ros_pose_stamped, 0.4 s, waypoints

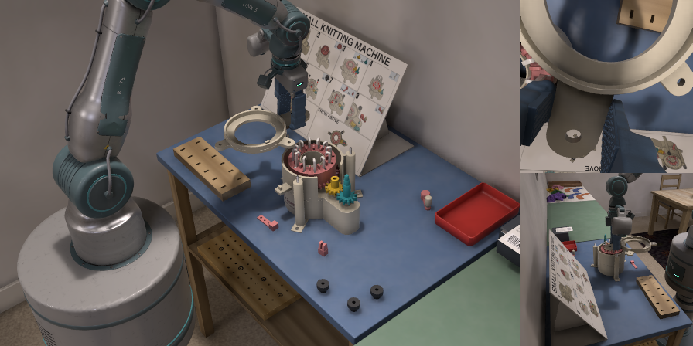R 531 24 198, 1 13 -99, 15 98 13, 47. Base. Camera -309 -1098 1160, 43 64 -63, 79 -61 -8
pose: {position: {x: 0.5306, y: 0.0236, z: 0.1975}, orientation: {x: 0.074, y: 0.995, z: 0.068, w: 0.002}}
gripper: {position: 0.0465}
base: {forward: 0.0000, left: 0.0000, turn_left: 0.000}

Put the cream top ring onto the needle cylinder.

pose: {position: {x: 0.5348, y: -0.0971, z: 0.1984}, orientation: {x: 0.471, y: 0.880, z: 0.055, w: 0.028}}
gripper: {position: 0.0369}
